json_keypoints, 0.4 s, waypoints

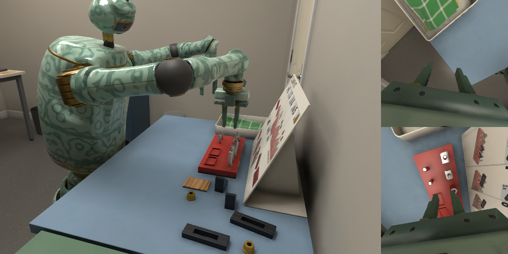R 582 -115 114, 0 1 -100, 96 -28 0, 28. L 514 236 144, 0 -1 -100, -90 -44 0, 55. Base. Camera 467 -986 430, -2 93 -36, 100 3 2
{"right": {"points": [581.8, -115.6, 234.0, 559.1, -107.7, 114.0, 605.5, -121.4, 114.1]}, "left": {"points": [513.9, 236.6, 264.1, 480.4, 219.2, 144.2, 548.0, 252.4, 144.1]}, "base": [0.0, 0.0, 0.000]}

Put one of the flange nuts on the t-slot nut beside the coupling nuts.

{"right": {"points": [513.5, -257.1, 224.4, 490.7, -248.4, 104.4, 536.3, -264.2, 104.3]}, "left": {"points": [513.7, 236.2, 264.4, 480.2, 218.9, 144.4, 547.9, 252.2, 144.4]}, "base": [0.1, -0.2, 0.000]}
